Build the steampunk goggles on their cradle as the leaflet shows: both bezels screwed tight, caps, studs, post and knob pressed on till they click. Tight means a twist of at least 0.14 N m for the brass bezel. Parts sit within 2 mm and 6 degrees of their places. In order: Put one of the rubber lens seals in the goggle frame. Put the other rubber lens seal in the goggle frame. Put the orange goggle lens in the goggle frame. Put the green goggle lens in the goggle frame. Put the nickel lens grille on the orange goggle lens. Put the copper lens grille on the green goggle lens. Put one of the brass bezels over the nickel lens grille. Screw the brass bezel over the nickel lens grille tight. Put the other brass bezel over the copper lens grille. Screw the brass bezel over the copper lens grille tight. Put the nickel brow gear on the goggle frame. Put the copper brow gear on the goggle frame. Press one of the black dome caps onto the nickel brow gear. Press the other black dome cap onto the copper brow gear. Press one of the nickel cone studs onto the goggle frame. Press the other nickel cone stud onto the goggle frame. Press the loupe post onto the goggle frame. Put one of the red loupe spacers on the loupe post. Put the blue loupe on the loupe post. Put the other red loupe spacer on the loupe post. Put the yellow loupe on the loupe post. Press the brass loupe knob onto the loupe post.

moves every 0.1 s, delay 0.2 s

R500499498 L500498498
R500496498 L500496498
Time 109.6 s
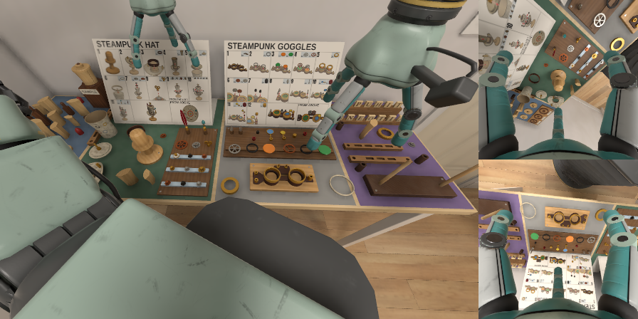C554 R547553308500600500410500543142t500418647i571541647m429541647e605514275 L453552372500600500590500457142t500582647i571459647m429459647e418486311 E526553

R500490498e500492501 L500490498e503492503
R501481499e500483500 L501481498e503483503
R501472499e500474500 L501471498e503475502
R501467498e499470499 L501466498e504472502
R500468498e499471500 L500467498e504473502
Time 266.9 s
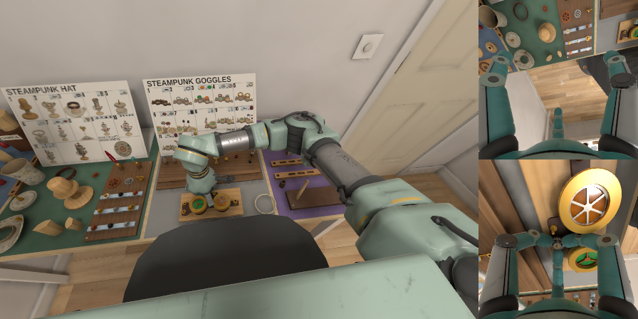C552 R471642319500600500445500416018t500482633i514507632m485508632e541577330 L366551301503600503589496545142t500582647i571459647m429459647e380490231 E492552

L480522456499480493500e479532464
L485527459499481492500e479536466
L489532463498481491500e479541469
Rt500507495i495495497m504497498 L495536468498482491500e479545474
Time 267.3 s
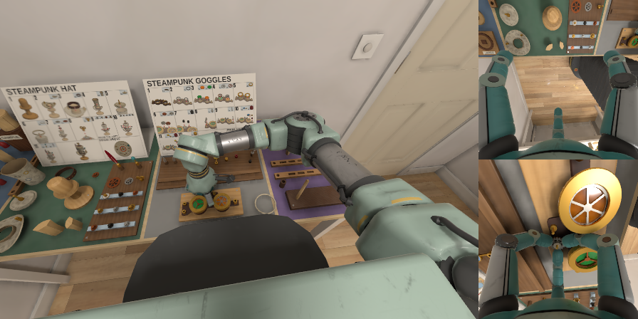C552 R471642319500600500445500416018t500482633i514507632m485508632e541577330 L358557287509599505576490564142t500582647i571459647m429459647e374498217 E492552

L500539475497484490500e479549479
L506541482496486490500e479552486
L512542489496488490500e480553493
L517542496496489490500e482554499
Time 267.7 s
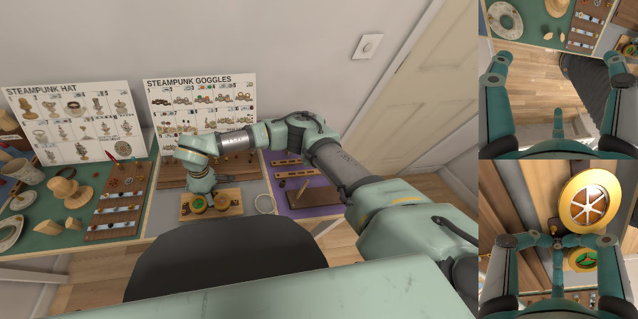C552 R471642319500600500445500417018t500482632i514507633m485508632e541577330 L356569277519598506561483578142t500582647i571459647m429459647e367512207 E492552

L522540503495491491500e483554507
L527536509495493492500e485551514
L530532516495496494500e486549522
L533527521495498496500e488545527
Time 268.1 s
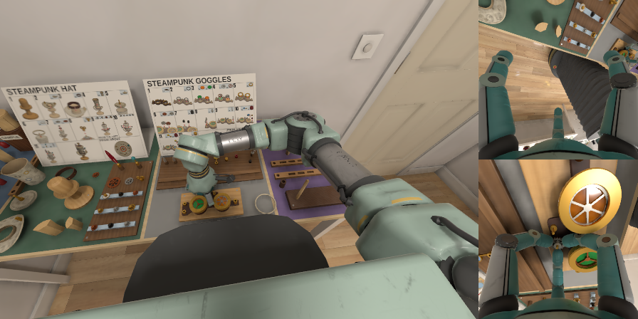C552 R471642319500600500445500417018t500482632i514507633m485508632e541577330 L361583276529595505549481585142t500582647i571459647m429459647e362529204 E492552

L534522525495499498500e489541534
L534516527496500500500e492534538
L534510528496501502500e495529541
Re498500500 L533505528497502504500e497522542
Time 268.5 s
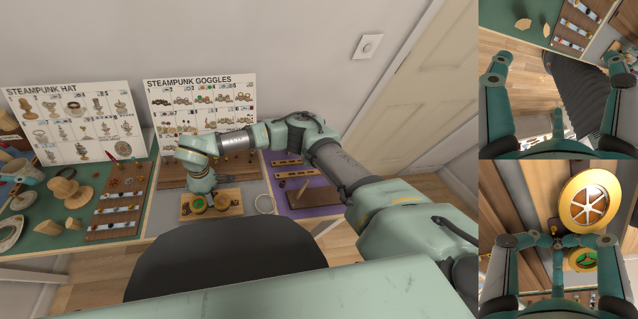C552 R471642319500600500445500417018t500482632i514507633m485508632e541577330 L371592283534594500545483588142t500582647i571459647m429459647e358544211 E492552

L531500528498502506500e498516543
Rt500505496i496495497m503497498e498500500 L528496527499502507500e500508542
Rt500504497i497496498m502498499 L526492526500503508500e501503542
Rt500505497 L523490524500503509500e502498540
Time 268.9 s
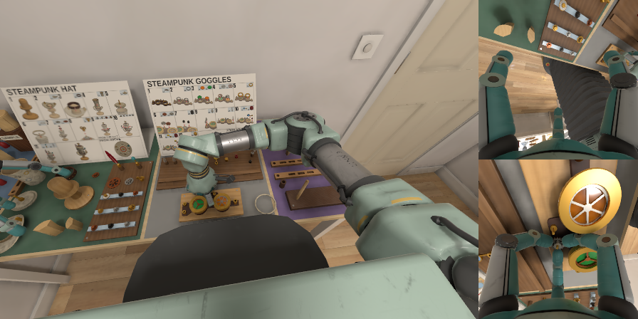C552 R471642319500600500445500416018t500482632i514507633m485508632e541577330 L382595293529596496548489587142t500582647i571459647m429459647e356553227 E492552

Ri497496497m503498498e499500500 L520487522501502510500e504494537
L518486520501502510500e506490534
L516485518502501510500e505489529
Rt500506496i496496497m504497498 L514484516502501510500e505488526
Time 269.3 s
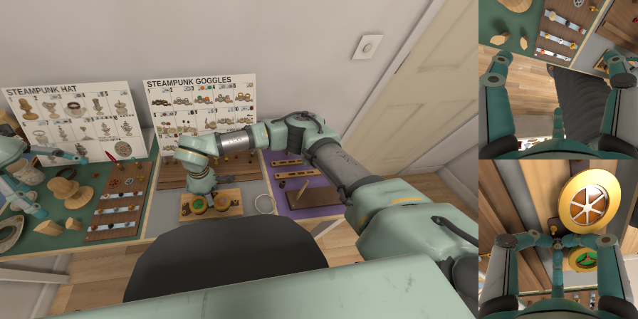C552 R471642319500600500445500417018t500482632i514507633m484508632e541577330 L388592300520598496551494586142t500582647i571459647m429459647e356552236 E492552

Rt500505497i497497498m503498499 L511485514502501509500e506488525
L510486511502501509500e505488520
Rm503498498 L508487510502500508500e505489518
L507488508502500507500e504490514
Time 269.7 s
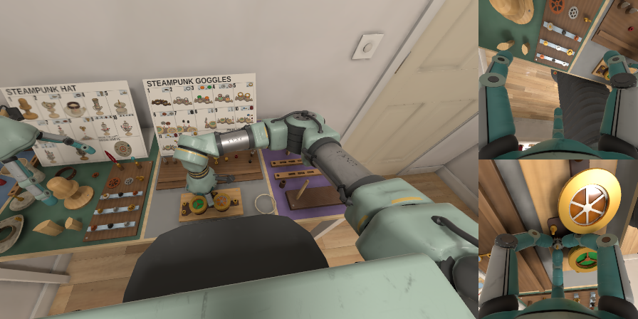C552 R471642318500600500445500417018t500482632i514507633m484508633e541577330 L391587306509600497552498585142t500582647i571459647m429459647e358548245 E492552

L506490506502500505500e504492512
L504492503e503493508
L503494501501500502500
hold
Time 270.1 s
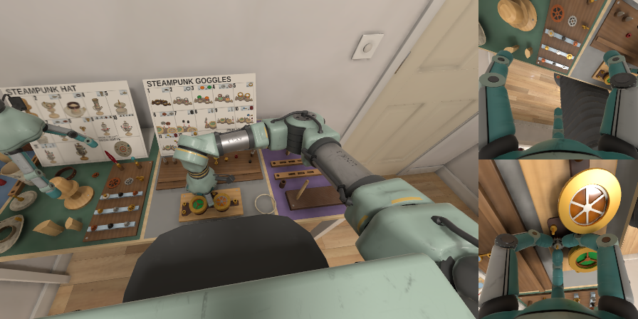C552 R471642318500600500445500417018t500482632i514507633m484508633e541577330 L393584309501600499552500585142t500582647i571459647m429459647e359544250 E492552

hold
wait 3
L502497499
L503497498
hold
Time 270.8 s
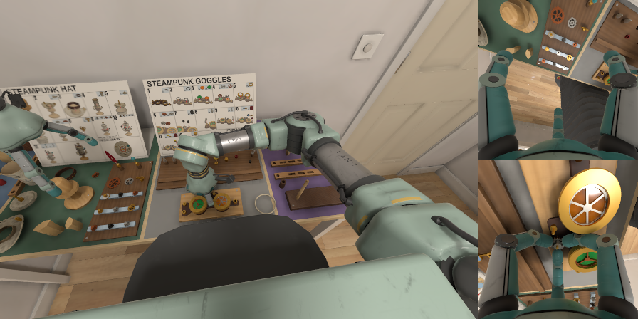C552 R471642318500600500445500416018t500482632i514507633m484508633e541577330 L393583309500600500552500585142t500582647i571459647m429459647e359543250 E492552

hold
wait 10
Rt500504498 L500497500t500497500i498501500m502501500
R501498499t500502499i499499499m501499499 L498497501t500489500i490506500m510506500
R501490499t500499500i501500500m499500500 L496498504t500488500i490506500m510506500
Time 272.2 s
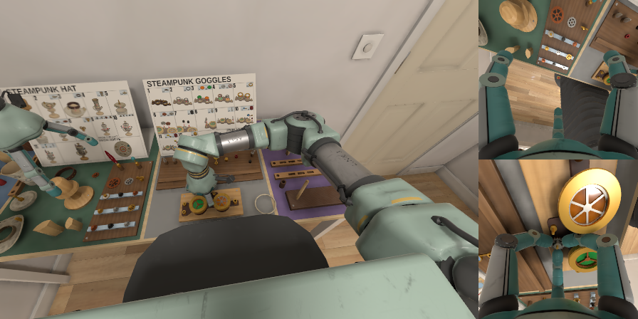C552 R471642318500600500445500417018t500482632i514507633m484508633e541577330 L394583309500600500552500585142t500582647i571459647m429459647e360543251 E492552

R501480499t500498500i502501500m498501500 L493501506t500490500i490506500m510506500
R501463499t500497500i503502500m497502500 L491504509t500493500i491505500m509505500
R501449499t500498500i504503500m498502500 L488507510t500494500i490505500m510506500
R501437499 L485509512t500495500i490505500m510505500
